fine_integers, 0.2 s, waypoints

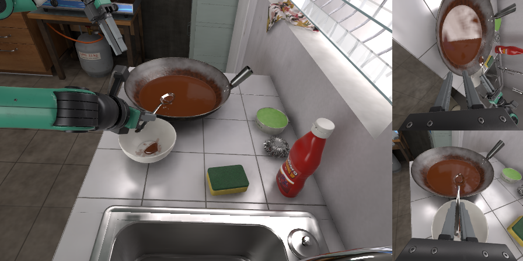R 347 -26 109, 36 68 -64, 88 -47 0, 9. L 242 214 173, 44 -43 -79, 66 -43 61, 24. Base. Camera 416 -484 513, 9 71 -70, 100 -5 7
34662,-2619,10899,-21468,-12943,-10081,894,24151,21425,17292,22182,11463,2767,2400,0,0,0

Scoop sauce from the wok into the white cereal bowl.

31686,-10557,10934,-21764,-13115,-9699,34,24170,21424,17291,22191,11474,2782,2400,-4,-4,0
